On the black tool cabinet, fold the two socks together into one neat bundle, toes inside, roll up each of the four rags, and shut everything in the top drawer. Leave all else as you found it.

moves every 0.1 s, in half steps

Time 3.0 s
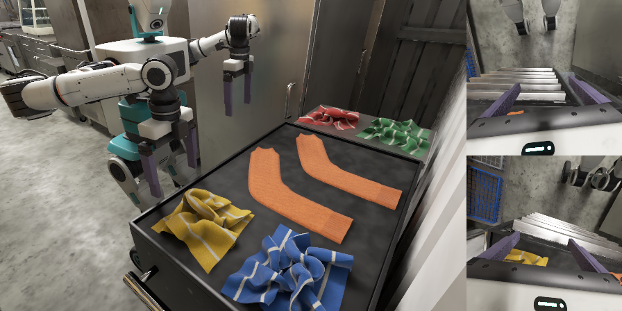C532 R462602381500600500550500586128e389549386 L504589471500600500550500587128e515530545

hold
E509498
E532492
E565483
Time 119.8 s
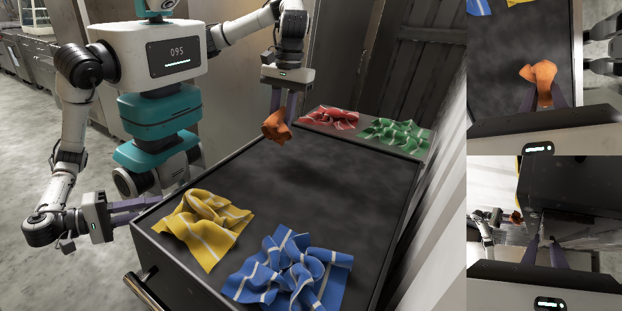C532 R453618376593507536493600498027e370612424 L532583413497600496422500562029e542510491

R491496508
R486496511497498505500
R479494519
R473494524498500504500
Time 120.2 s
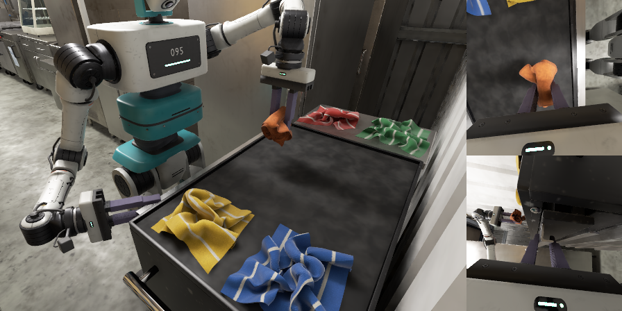C532 R451618378593506536494600499027e369611426 L532583413497600496422500562029e542510491

R470494527497500503500
R470494527497498503500
R470494527498498504500
R470492527497498503500
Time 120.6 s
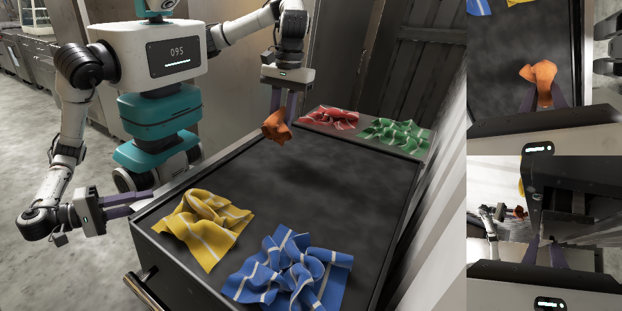C532 R445618383593503537496600500025e366609431 L532583413497600496422500562029e542510491

R470492527496496501500
R470492527496496498500
R470492527496496498500
R470494527494496499500
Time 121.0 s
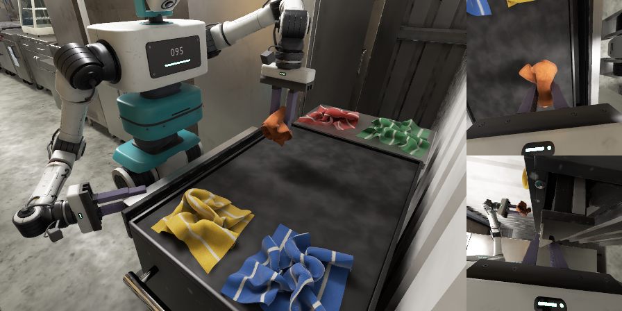C532 R439618388593500537500600500024e364607436 L532583413497600496422500562029e542510491

R469494528497496500500
R469494528
R469494528
R470494527497498500500
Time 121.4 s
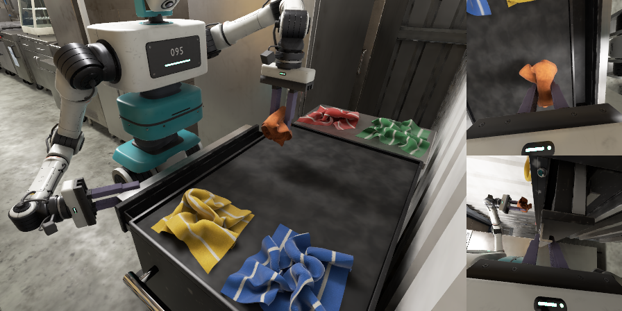C532 R433618393593500537500600500024e361604440 L532583413497600496422500562029e542510491

R470494527
R470494527
R470494527
R470494527
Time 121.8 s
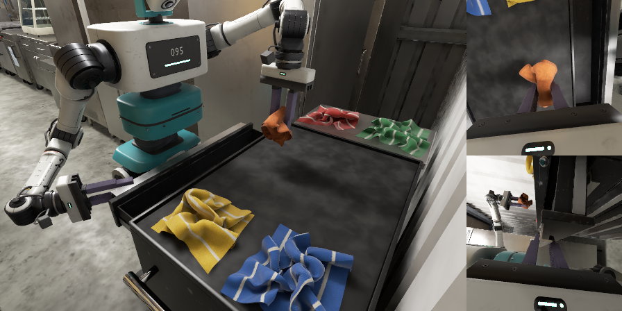C532 R427618398593500537500600500024e359601445 L532583413497600496422500562029e542510491

R470494527
R470494527
R470494527
R470494527
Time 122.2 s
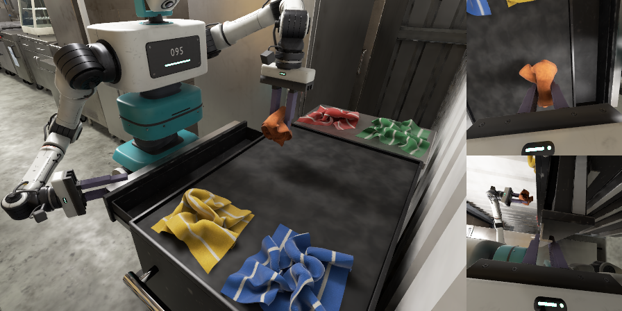C532 R421618402593500537500600500024e357598449 L532583413497600496422500562029e542510491

R472494525
R476494522
R483494514
hold
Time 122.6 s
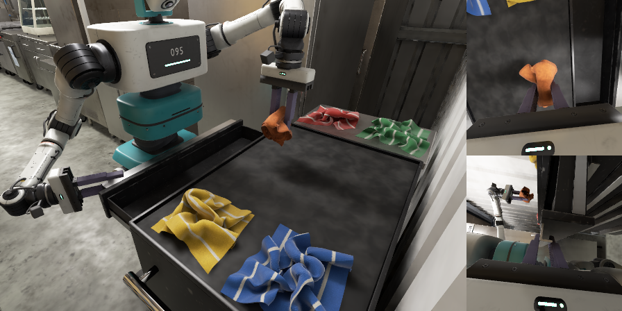C532 R418618405593500537500600500024e355596452 L532583413497600496422500562029e542510491

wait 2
R494494502495498504500
R488492502495498507522e478482498
R475492494492498512500
R457490485490498516528
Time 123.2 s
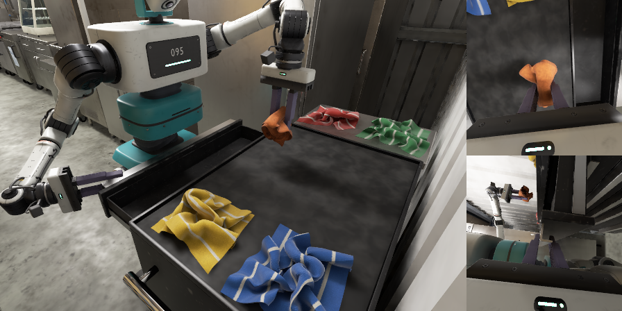C532 R417618406592502538498600500025e353594452 L532583413496600496422500562029e542510491

R434486469490500516500
R414488456
R424496456496500508500e452470456 L497502503502494499500
R437492448498500507500e451466445 L498502510502484499500
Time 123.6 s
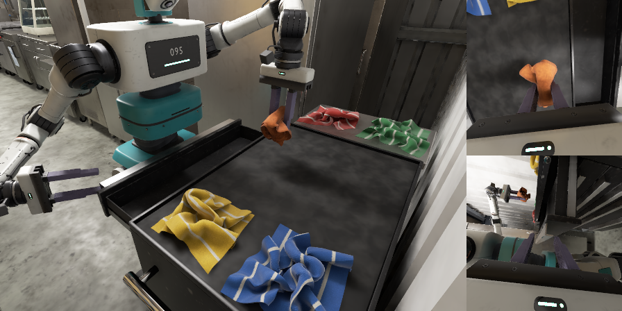C532 R401615398592509538492600495052e344588444 L531583414497600496421500561029e542509490

R448486439e461476439 L490500526503476497500
R459482436498500504500 L483502539503472497500
R473478444498500504500 L479504548503470497500
R486476457498500504500 L480504549506470498500
